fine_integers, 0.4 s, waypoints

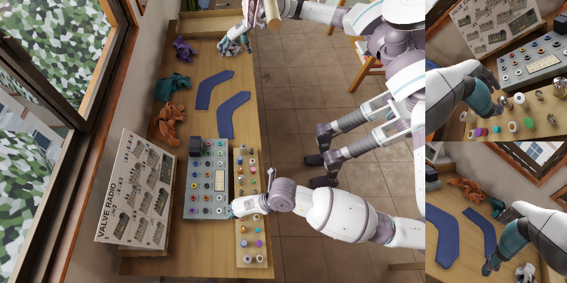R 708 -295 1052, 0 0 -100, 100 0 0, 119, tips 21 -14 152, 30 130 154, 6 130 155. L 754 514 923, 0 0 -100, -99 -13 0, 38, tips 21 -29 153, 34 -87 154, 9 -87 154. Base. Camera 817 735 1867, 4 -51 -86, -100 4 -7
70800,-29472,105190,-22208,-22218,-2,11900,2126,-1354,15192,2996,12955,15362,572,13023,15453,75365,51382,92306,23631,-20699,-18,3812,2128,-2875,15334,3354,-8729,15446,871,-8726,15439,0,0,0

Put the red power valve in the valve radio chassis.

70801,-29477,105163,-22207,-22217,12,11900,2124,-1353,15192,2996,12954,15362,572,13023,15453,75056,51368,88633,23622,-20705,-3,3402,2128,-3275,15334,3354,-8429,15446,871,-8376,15439,-1,13,0
